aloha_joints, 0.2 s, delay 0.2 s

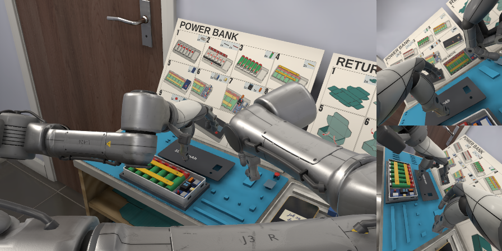R joints 71 65 -77 114 72 -43 22, 652 -174 82, 0 0 -100, 67 74 0, 9, tips 17 33 122, 18 69 123, 7 47 80, -11 43 71. L joints 50 17 -58 101 -3 -91 74, 688 -22 70, 34 2 -94, -94 -5 -34, 88, tips 10 1 134, 25 -103 136, 7 -104 135, -11 -43 72. Torso joints 646. Base. Camera 65 -489 604, 66 53 -53, 63 -78 0
[0.876, 0.301, -1.016, 1.761, -0.045, -1.591, 1.287, 0.85, 0.010, 0.001, 0.134, 0.025, -0.103, 0.136, 0.007, -0.104, 0.135, -0.011, -0.043, 0.072, 1.235, 1.140, -1.349, 1.987, 1.249, -0.742, 0.390, 0.08, 0.017, 0.033, 0.122, 0.018, 0.069, 0.123, 0.007, 0.047, 0.080, -0.011, 0.043, 0.071, 0.646, 0.000, 0.000, 0.000]

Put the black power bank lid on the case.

[0.854, 0.297, -1.031, 1.740, -0.067, -1.563, 1.299, 0.85, 0.010, 0.001, 0.134, 0.025, -0.103, 0.136, 0.007, -0.104, 0.135, -0.011, -0.043, 0.072, 1.235, 1.140, -1.349, 1.987, 1.249, -0.742, 0.390, 0.09, 0.017, 0.032, 0.123, 0.018, 0.068, 0.123, 0.007, 0.047, 0.079, -0.011, 0.043, 0.070, 0.646, 0.000, 0.000, 0.001]
